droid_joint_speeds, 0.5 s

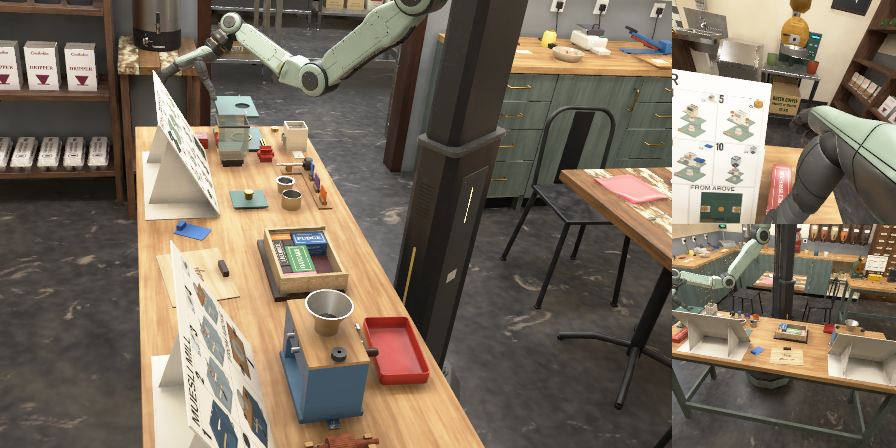R joints -8 37 71 37 -85 -19, 710 252 173, -26 32 -91, 77 64 0, 115, tips 20 -30 137, 27 142 138, 5 143 139, -16 144 134. Torso joints 734. Base. Camera -859 1421 883, 53 -68 -50, -74 -66 11

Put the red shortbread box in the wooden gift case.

[-0.06, 0.21, -0.61, -0.08, 0.25, -0.74, 0.00, 0.000, 0.000, 0.000, 0.000, 0.000, 0.000, 0.000, 0.000, 0.000, 0.000, 0.000, 0.000, 0.000, 0.000, 0.000, 0.000]
